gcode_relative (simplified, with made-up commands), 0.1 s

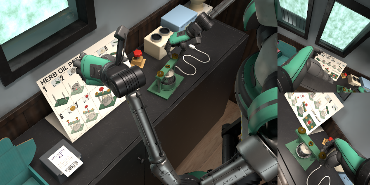R 317 -435 144, 0 0 -100, 100 -3 0, 22, tips 15 28 124, 24 66 126, 5 66 125, -10 42 56, -22 41 51. L 495 66 544, 1 -84 -55, -100 -5 6, 96, tips 15 12 123, 21 -106 124, 4 -106 125, -13 -107 122, -28 -104 102. Base. Camera 275 698 1150, 12 -65 -75, -98 -19 0

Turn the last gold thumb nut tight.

T1 G91 G1 X0.6 Y0.1 Z-0.5 A0.1 B0.0 C-10.4 S7.6
